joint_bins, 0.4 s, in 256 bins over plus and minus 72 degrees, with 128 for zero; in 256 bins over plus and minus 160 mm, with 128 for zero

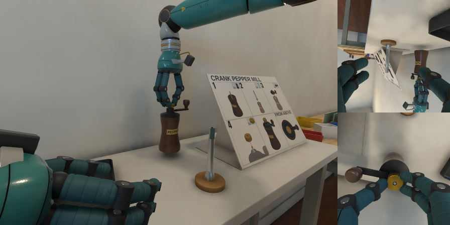R joints 105 72 -95 69 -70 86 100, 547 -404 179, 0 0 -100, -10 99 0, 18, tips 0 -18 145, 12 17 147, -12 16 146. L joints 68 40 -71 120 -134 27 114, 360 -144 109, 14 -90 -41, 99 16 0, 80, tips 0 49 146, 12 -48 147, -12 -48 147. Torso joints 479. Base. Camera 178 -63 230, 73 -66 -17, -67 -74 0

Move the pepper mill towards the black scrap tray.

135 139 130 165 127 128 157 5 128 130 127 128 126 127 128 127 127 128 128 128 128 128 128 128 163 128 128 128 128 128 128 128 128 128 128 128 128 128
